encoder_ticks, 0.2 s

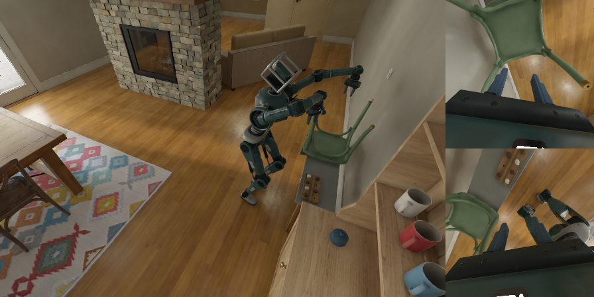R joints 132 14 -103 104 -51 81 113, 341 7 1148, 1 0 -100, -52 -85 -1, 50. L joints 123 61 -113 46 -83 105 -126, 466 593 1148, 0 0 -100, -95 32 0, 50. Torso joints 415. Base. Camera 525 -1358 2033, -42 59 -69, 82 58 0
3546,2210,882,3227,1466,2967,3336,50,3444,2737,767,2570,1100,3247,618,50,415,0,0,2048

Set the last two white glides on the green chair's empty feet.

3545,2211,881,3227,1465,2967,3335,50,3444,2735,767,2569,1100,3247,618,50,415,8,-33,2070
